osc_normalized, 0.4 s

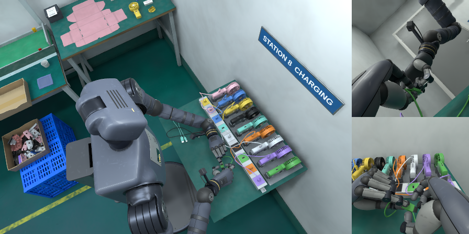R 382 -44 94, 13 66 -74, 99 -7 11, 14, tips 18 27 106, 17 67 108, 6 43 72, -10 41 62, -22 40 57. L 380 -29 106, 12 -92 -38, 13 40 -91, 0, tips 15 -39 124, 16 -56 125, 6 -46 63, -10 -43 56, -22 -42 51. Base. Camera 234 -307 1224, -1 47 -88, 96 -25 -14

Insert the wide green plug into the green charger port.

[-0.002, -0.174, 0.056, 0.000, 0.000, 0.000, 0.71, -0.006, 0.000, 0.000, 0.000, 0.000, 0.000, 0.000, 0.005, 0.007, 0.001, 0.001, 0.017, -0.003, -0.001, 0.007, 0.001, 0.001, 0.003, 0.000, 0.000, 0.000, 0.99, 0.000, 0.000, 0.000, 0.000, 0.000, 0.000, 0.000, 0.000, 0.000, 0.000, 0.000, 0.000, 0.000, 0.000, 0.000, 0.000, 0.000, 0.000]
